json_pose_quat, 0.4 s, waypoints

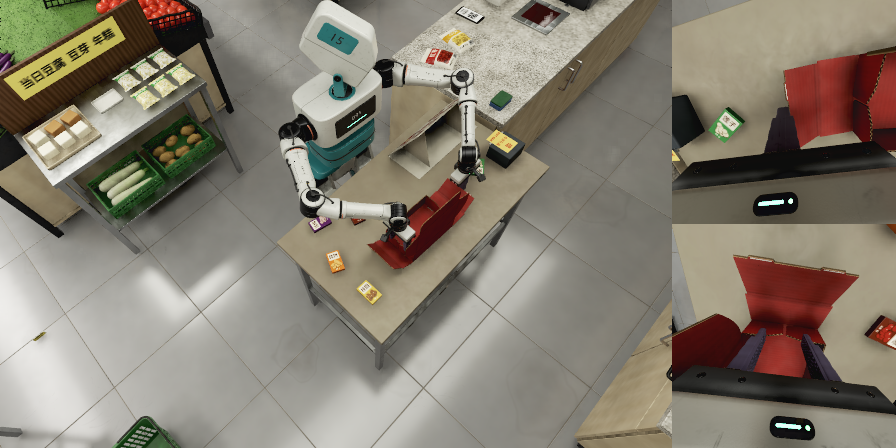R 543 -133 80, 1 9 -100, -100 -2 -1, 66. L 530 251 66, 0 13 -99, 3 -99 -13, 0. Base. Camera 1042 -735 1664, -41 26 -88, 64 76 -8
{"right": {"position": [0.543, -0.133, 0.080], "rotation": [0.036, -0.714, 0.699, 0.031], "gripper": 0.066}, "left": {"position": [0.530, 0.251, 0.066], "rotation": [0.067, -0.998, -0.014, -0.001], "gripper": 0.000}, "base": [0.000, 0.000, 0.000]}

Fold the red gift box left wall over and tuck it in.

{"right": {"position": [0.542, -0.135, 0.071], "rotation": [0.032, -0.714, 0.698, 0.032]}, "left": {"position": [0.532, 0.205, 0.102], "rotation": [0.008, -1.000, -0.014, 0.000], "gripper": 0.015}}
